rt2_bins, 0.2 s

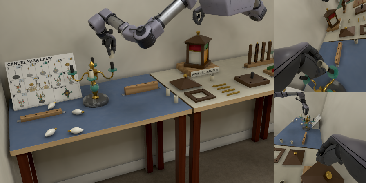R 395 -256 376, -21 25 -94, 66 75 5, 0, tips 15 41 124, 21 52 125, 5 49 125, -12 41 60, -27 39 55. L 473 448 312, 0 0 -100, -42 91 0, 17, tips 15 -29 124, 22 -62 125, 5 -61 125, -12 -43 55, -28 -40 51. Base. Camera -996 1482 831, 71 -58 -40, -65 -75 -5

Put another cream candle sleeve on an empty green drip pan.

0 128 128 128 128 128 128 255 128 128 128 128 128 128 128 128 128 128 128 128 128 128 128 129 128 117 126 132 128 248 128 128 128 128 128 128 128 128 128 128 128 128 128 128 128 128 128 128
